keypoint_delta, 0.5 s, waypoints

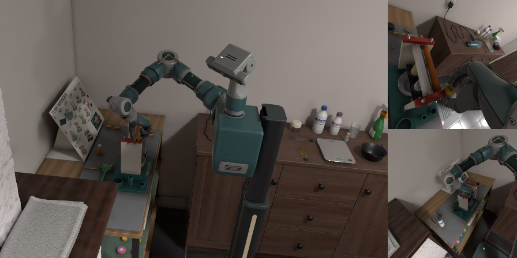R -144 935 1416, 0 100 1, 73 -1 68, 30, tips 15 24 125, 24 69 125, 6 69 125, -10 41 66, -22 39 60. Base. Camera 1194, 5 52 85, 99 -10 0

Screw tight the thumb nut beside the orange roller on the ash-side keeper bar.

R500500499517500517484500482t500508500i500495500m500495500r500500499l500500500 B500500500
